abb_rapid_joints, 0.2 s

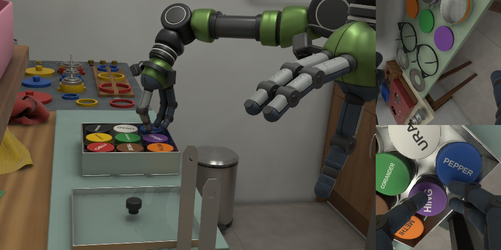R joints 32 -11 97 40 -77 100, 391 -336 89, 0 0 -100, -75 -67 0, 24, tips 0 -21 146, 12 20 147, -12 20 147. L joints 26 -23 138 0 -111 0, 369 360 286, 62 31 -72, -65 -31 -69, 126, tips 0 75 145, 12 -74 147, -12 -74 147. Torso joints 826. Base. Camera 593 815 457, -22 -93 -30, -97 21 7
T_ROB_R: MoveAbsJ [32.4,-11.0,97.1,39.6,-76.8,99.7], vmax, fine, tool0;
T_ROB_R: g_MoveTo 24.4;
T_ROB_R: Set_thumb [0.0,-21.4,145.6];
T_ROB_R: Set_index [11.5,20.4,146.7];
T_ROB_R: Set_middle [-11.5,19.9,146.6];
T_ROB_L: MoveAbsJ [25.6,-23.0,137.6,-0.3,-110.6,0.2], vmax, fine, tool0;
T_ROB_L: g_MoveTo 126.1;
T_ROB_L: Set_thumb [0.0,75.2,145.4];
T_ROB_L: Set_index [11.5,-74.1,146.5];
T_ROB_L: Set_middle [-11.5,-74.1,146.5];
Set_torso [826.2];
Set_base [0.0,0.0,0.0];

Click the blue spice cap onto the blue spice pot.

T_ROB_R: MoveAbsJ [38.2,-7.4,92.8,40.1,-80.0,94.6], vmax, fine, tool0;
T_ROB_R: g_MoveTo 25.0;
T_ROB_R: Set_thumb [0.0,-21.7,145.7];
T_ROB_R: Set_index [11.5,20.7,146.8];
T_ROB_R: Set_middle [-11.5,20.3,146.7];
Set_base [0.0,0.1,0.0];
